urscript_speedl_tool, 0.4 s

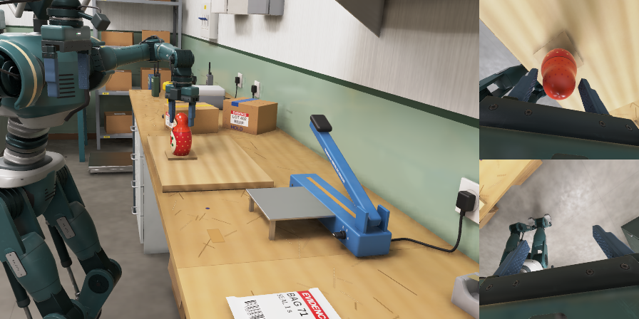R -339 151 967, 0 100 0, -17 0 -99, 110. L -180 345 1585, 0 100 0, 84 0 -54, 71. Base. Camera 1373, 2 28 96, 100 -5 0

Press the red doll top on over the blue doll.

speedl(in_tool([0.000, 0.000, 0.000, 0.00, 0.00, 0.00]), a=5) # right
rq_move(0) # right
speedl(in_tool([0.000, 0.000, -0.039, 0.00, 0.00, 0.00]), a=5) # left
rq_move(90) # left
set_base([0.000, 0.000, 0.000])
